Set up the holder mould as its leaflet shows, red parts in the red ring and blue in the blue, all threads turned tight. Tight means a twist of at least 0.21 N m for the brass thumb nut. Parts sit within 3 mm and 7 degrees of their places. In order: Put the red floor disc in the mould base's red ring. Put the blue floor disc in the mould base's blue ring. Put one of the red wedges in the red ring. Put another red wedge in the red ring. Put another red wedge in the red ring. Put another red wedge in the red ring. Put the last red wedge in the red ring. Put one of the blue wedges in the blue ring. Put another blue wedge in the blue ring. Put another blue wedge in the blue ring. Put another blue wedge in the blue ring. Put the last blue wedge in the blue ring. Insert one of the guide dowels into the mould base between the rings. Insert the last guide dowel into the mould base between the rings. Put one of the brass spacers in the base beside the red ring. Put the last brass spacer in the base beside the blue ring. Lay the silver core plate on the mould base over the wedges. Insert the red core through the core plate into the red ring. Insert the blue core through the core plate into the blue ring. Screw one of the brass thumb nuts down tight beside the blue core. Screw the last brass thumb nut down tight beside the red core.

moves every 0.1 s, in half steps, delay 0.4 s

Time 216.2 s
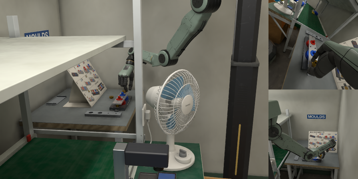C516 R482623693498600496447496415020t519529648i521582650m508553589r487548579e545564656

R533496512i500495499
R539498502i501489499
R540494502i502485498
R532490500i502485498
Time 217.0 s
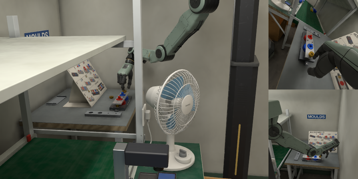C516 R485624704498600497445497417021t519528648i520584650m508552589r487548579e546560662

R495508447
R520512445i500501500
R520510464
hold
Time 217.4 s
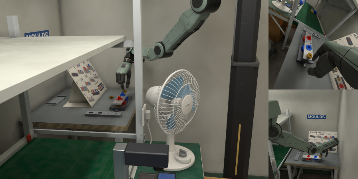C516 R477623701499600497446497416020t519528648i520582650m508553589r487548579e541557661

hold
hold
hold
R500498500t500503500i500498500
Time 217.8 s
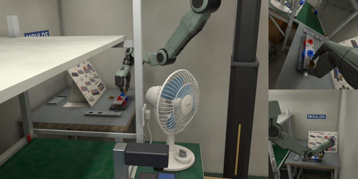C516 R479624692498600498446497416020t519529648i520583650m508553589r487548579e545565654

R497500503t500505500i500496500
hold
Rt500504500i500496500
Rt500503500i500496500
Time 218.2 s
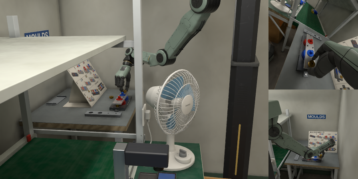C516 R479625692498600497447496416020t519529648i520583650m508553589r487548579e545565655

Rt500503500i500496500
Rt500501500i500499500
Rt501504499i501496499m500500499r500500499
Rt501507498i501493498m500500496r500500496
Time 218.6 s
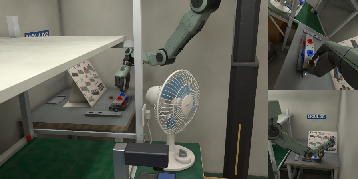C516 R479625692498600497447496416013t519534648i520579650m508553589r487548579e544564655

R499500498500502500500
R499500498500516500500t501508498i501492498m500500496r500500496
R500500500500532500500m500500496r500500497
R502500499500546500500i501494499m500500496r500500497
R502500499500556500500m500500496r500501497
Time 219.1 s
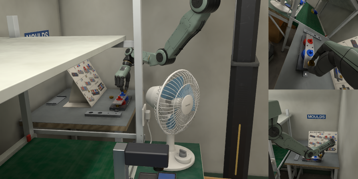C516 R479625692498600497446496416011t520535648i521577650m508553587r487548577e545565655

R502500499501560502500
R500500500501560502500m500500496r500501497
R500500500500560500500
R499500498500562500500m500500497r500501497
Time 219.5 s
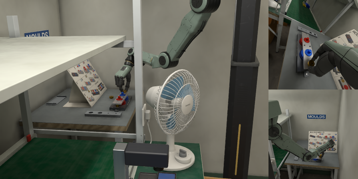C516 R479625692498600497425497434011t519534648i521577650m508553582r487548573e552573648

R499500498502562499500m500501498
R499500498502560499500
R499500498501560502500t503508498m500501499r500502499
R499500498503560501500
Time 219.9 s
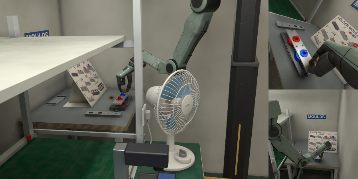C516 R479625692497600498403497474011t519534648i521577650m508553578r487550570e560581636

R499500498502560499500
R499500498502560499500
R499500498502560499500
R497500499500560500500
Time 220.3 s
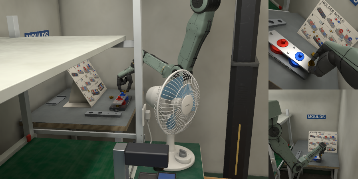C516 R479625692496600500402496521012t518534648i521576650m508554576r487551568e566586625

R497500499500560500500t504508499
R497500499502562499500
R497500499501562497500
R497500499501560497500
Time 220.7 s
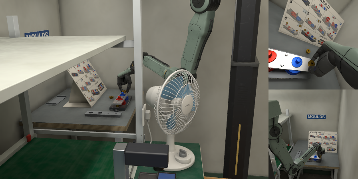C516 R479625692497600502422497562012t518534648i521576650m508554576r487552567e568588618

R497500499501560497500
R497500499499560498500
R498500501499562498500
R498500501501562497500t505508498i500494498
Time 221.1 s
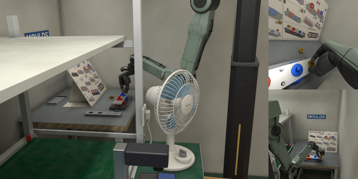C516 R479625692498600503458497591012t518534649i521576650m508554576r487552567e565587616

R497500499501560497500
R498500501499560498500
R498498501499552498500
R500498500499540498500
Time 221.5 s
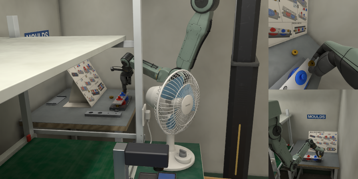C516 R479625692499600503503497600012t518534649i521577650m508554576r487552567e555584618

R500498500499524498500
hold
hold
hold
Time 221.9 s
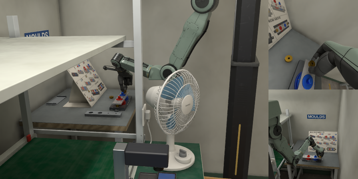C516 R479625692500600504542496590013t518534648i521577650m508554576r487552567e545580622

R504500499499518498500
R503500497499534498500
R501500497499540498500
R500500500497538499500t500505499i500496499m500500501r500499501
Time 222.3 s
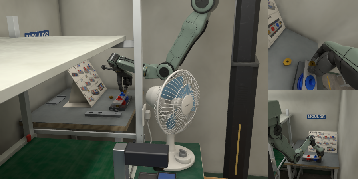C516 R479625692501600504549496587012t522535648i521577650m508554576r487552567e543579623

R500498500497524499500m500499502r500499502
hold
Rt502506499i501495499
Rm500500501
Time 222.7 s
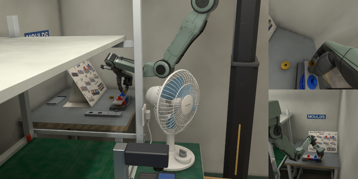C516 R479625692502600503568496573012t521535648i521577650m508554576r487552567e536573627

Rt501505499i500496499
Rt500502500i500499500
Rt500499500i499500500m500500499
Rt500499500i500501500
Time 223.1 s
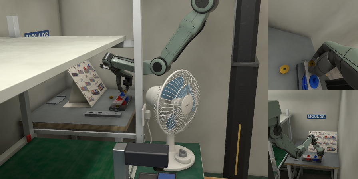C516 R479625692503600502573497568012t521534648i521577650m508553578r487551569e534572627

Rt500499500i500501500
Rt500499500i500501500
Rt500497500i499503500
Rt500497500i499503500
Rt500497500i500503500m500500502r500499503
Ri500502500m500500507r500498506
Rm500499509r500498508
Rm500498506r500499506
Rm500499504r500499504
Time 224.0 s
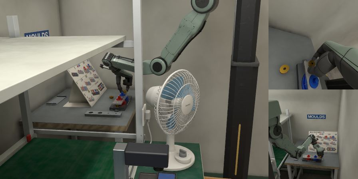C516 R479625692503600502573497568018t520530649i520582650m508553577r487551569e534572627

Rm500500503
R500500500500498500500r500500502
R500500500500484500500m500501502
R500500500500468500500m500501502
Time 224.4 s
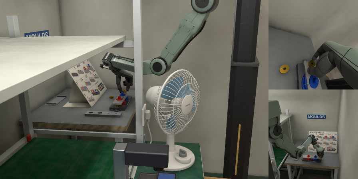C516 R479625692503600502573497568019t520529649i520583650m508551586r487549578e534572627

R502502499500454500500
R502500499501444502500
R502500499501440502500
R500500500500438500500
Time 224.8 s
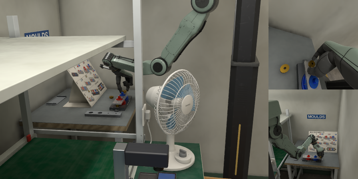C516 R479625692503600502567497574019t520529649i520583650m508552588r487549580e538575626

R501500502500438500500
R501500502501440502500
R502500499501440502500
R502500499501440502500
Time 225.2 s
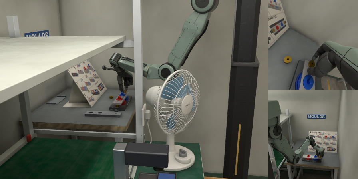C516 R479625692501600503530497595019t520529649i520583650m508552590r487549580e550582620

R500502500501440502500
R501502502501442502500t499502500i500498500
R501500502501450502500t499505500i500495500
R501500502501460502500i500495500
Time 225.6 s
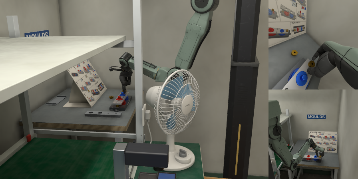C516 R479625692500600503483497599019t520529649i520583650m508552590r487549580e561586617

R502502499498478501500t501500500i500494500
R500500500t500499500i501494500
R498500501500500500500i501494500
R500500500t500508498i501493498m499500499r500500499
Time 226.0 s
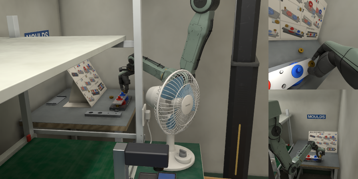C516 R479625692498600504448496586017t519531649i520582650m508552590r487549580e566588616

Rt502524493i503479492m500500497r500500497
Rt504537487i506467485m500499496r500500496
Rt504539484i507464482m500500496
R500498500500502500500i507463482m500500496r500500497
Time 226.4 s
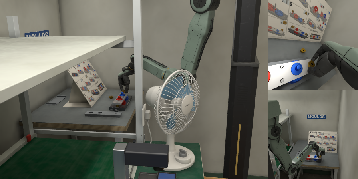C516 R479625692498600503440496580013t519531649i521575651m508552590r487549580e567588617

R500498500500516500500t505538484m500500496r500500497
R500498500500532500500t505538485m500500496r500500497
R500500500500546500500m500500496r500500497
R500500500500556500500m500500496r500501497
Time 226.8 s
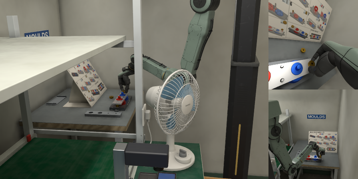C516 R479625692498600503441496580010t519535648i522574650m508552585r487549576e567588616

R502500499500562500500t511538484m500500496r500501497
R502500499499562498500
R502498499499562498500t515538485m500501498r500501497
R502498499499562498500
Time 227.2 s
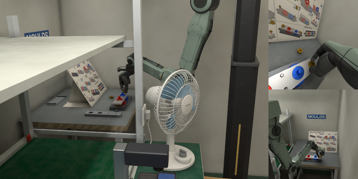C516 R479625692498600503470497595009t513535648i523574650m508552580r487549572e563587616

R504500499499562498500t518538485i505464483m500501499r500501498
R504498499499562498500
R503498497499564498500t521538485r499501499
R503498497499562498500
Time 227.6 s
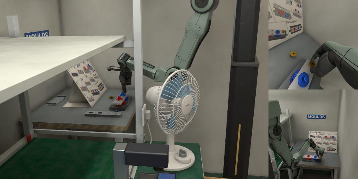C516 R479625692500600503516497599009t510536647i524573650m508553577r487550568e553583619

R505498496497554499500t523539484i505465483
R504498494497544499500t525539484
R504498494497526499500t527540484
Rt520531490i502472488
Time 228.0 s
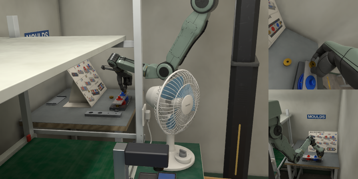C516 R478625693502600504558496581009t507536647i523573650m508554576r486552567e540577624

R510498492497504499500t497510497i500491497
Rt483491501i501502500
Rt482481505i501505501
Rt483482504i500506501
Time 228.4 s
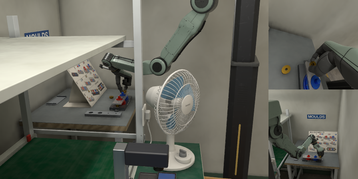C516 R478625694502600504572496569000t529544646i523571649m508554576r486552567e534572628

R505510484
R503510484t480480503i500504500
Rt476473503i499507501m500499504r500499504
R505510484t478469503i497508500m500499508r501497507
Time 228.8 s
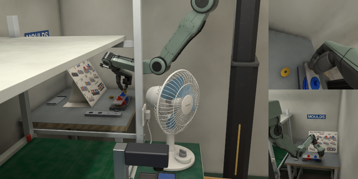C516 R479624694502600504574496567000t531548645i524573649m508554576r486552567e534572628

Rt476469502i497506500m500498509r501497509
Rt496492500i497503500m500500507r501498508
Rt506504501m500500506
Rt510510501m500500503r500500503
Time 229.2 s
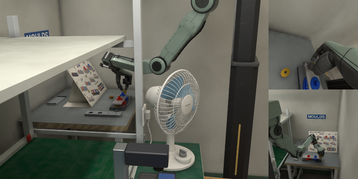C516 R479624693503600503574496567020t514527648i523580650m508553580r486550570e534572628

Rt511510501m500500503
R500500500t506507500r500500501
Rt503503500
Rt500501500
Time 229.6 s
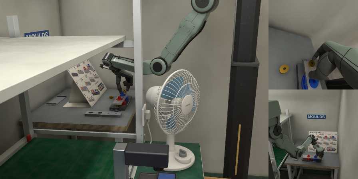C516 R479625692503600502573496568026t514522648i520584650m508552588r487548578e535573627

hold
hold
hold
hold
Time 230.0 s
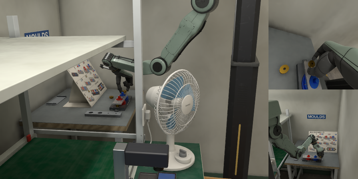C516 R479625692503600502573496568020t520528649i520584650m508552589r487548579e535573627

R497500499
hold
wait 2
R500488500
R500476500t500498500i500502500
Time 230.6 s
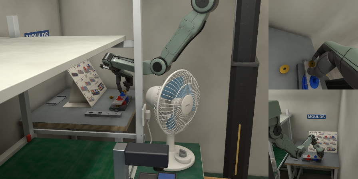C516 R479625692503600502573496568020t520528649i520584650m508552590r487548579e534572627

R496474501500494500500t500497500i500504500
R490478503500488500500t500497500
R482488504500474500500i499502500
R474496504500462500500
R466504507500450500500
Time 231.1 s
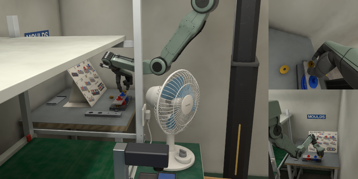C516 R479622692503600502573496569021t519528649i520584650m508552590r487548579e534572627

R461510510500442500500
R459516511501440502500
R461520509501440502500
R461522509501440502500
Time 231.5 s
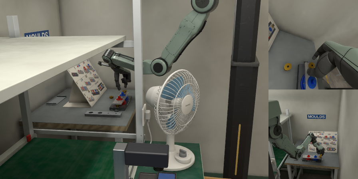C516 R474619693502600503555496584025t519525649i519587650m508552590r487548579e537574625

R461526510501440502500
R465528509501446504500
R471530507501456504500
R480528504501470502500
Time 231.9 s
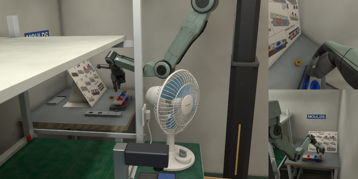C516 R465623695501600503512497599025t519525649i519587650m508552590r487548579e542577624

R489522504501482502500
R494512502501492502500
hold
hold
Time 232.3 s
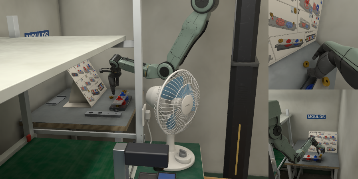C516 R458629697500600504475496597025t519525649i519587650m508552590r487548579e545579625

hold
hold
R500512500498498501500
R498522501t500502500i500498500
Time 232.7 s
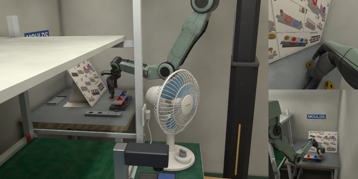C516 R456631697499600504470496595025t519525649i519587650m508552590r487548579e545579625

R499526503t500506500i501495500
R498522501i501495500
R500514500t500505500i501495500
Rt500504500i500495500
Rt500504500i500495500
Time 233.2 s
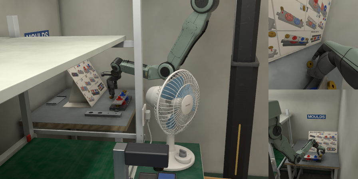C516 R456635697499600503469497595024t519526649i519587650m508552590r487548579e545579625

Rt500505500i500495500
Rt500505500i500499500
Rt500504499i500496499
Rt501510497i502490497m500500497r500501498
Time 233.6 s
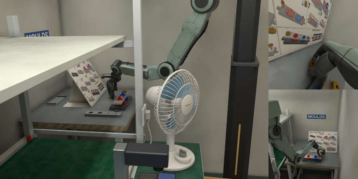C516 R456637697499600503469497595015t520532649i520580650m508552590r487548579e545579625

Rt501515496i502485496m500499496r500500496
R500500500t501516496i502485496
R501488497500498500500m500500496r500500497
R502472493500494500500m500500496r500500497
R505458482500482500500m500500496r500500497
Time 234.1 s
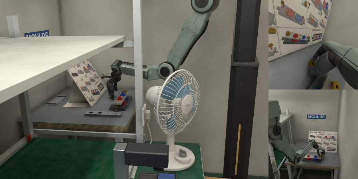C516 R456637697499600503469497595013t519533649i521578650m508552588r487549578e545579625

R508452468500470500500m500500496r500500497
R513454456500460500500t502516496m500500496r500501497
R514458447500452500500
R515464443500448500500m500501497r500501497
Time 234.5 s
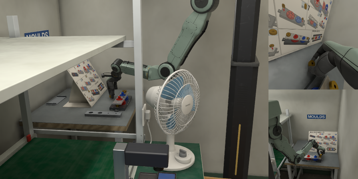C516 R456633696499600503465497594012t519534649i521577650m508552583r487549574e547580624

R515470443498446501500
R515474443497444499500
R515476443497444499500t502515496m500501498r499502499
R514480441498444501500
